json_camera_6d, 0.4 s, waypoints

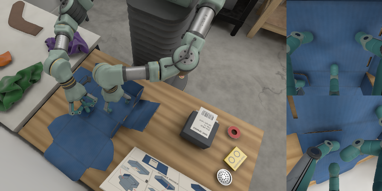R -263 68 757, 27 74 61, 46 46 -76, 11, tips 0 3 145, 16 10 108, -16 9 108. L -131 31 776, 0 43 90, 100 3 -2, 83, tips 0 49 147, 43 -25 147, -43 -25 147. Base. Camera 731, -1 -43 -90
{"right": {"position": [-0.263, 0.068, 0.757], "rotation": [0.846, -0.488, 0.213, 0.457, 0.459, -0.762], "gripper": 0.011, "thumb": [0.000, 0.003, 0.145], "index": [0.016, 0.010, 0.108], "middle": [-0.016, 0.009, 0.108]}, "left": {"position": [-0.131, 0.031, 0.776], "rotation": [0.037, -0.903, 0.427, 0.999, 0.032, -0.019], "gripper": 0.083, "thumb": [0.000, 0.049, 0.147], "index": [0.043, -0.025, 0.147], "middle": [-0.043, -0.025, 0.147]}, "base": [0.000, 0.000, 0.000]}

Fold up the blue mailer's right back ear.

{"right": {"position": [-0.283, 0.046, 0.734], "rotation": [0.846, -0.489, 0.211, 0.456, 0.460, -0.762], "gripper": 0.010, "thumb": [0.000, -0.001, 0.147], "index": [0.016, 0.009, 0.109], "middle": [-0.016, 0.009, 0.109]}, "left": {"position": [-0.129, 0.038, 0.795], "rotation": [0.039, -0.906, 0.422, 0.999, 0.029, -0.029], "gripper": 0.096, "thumb": [0.000, 0.052, 0.147], "index": [0.045, -0.034, 0.148], "middle": [-0.049, -0.034, 0.147]}, "base": [0.000, 0.000, 0.000]}
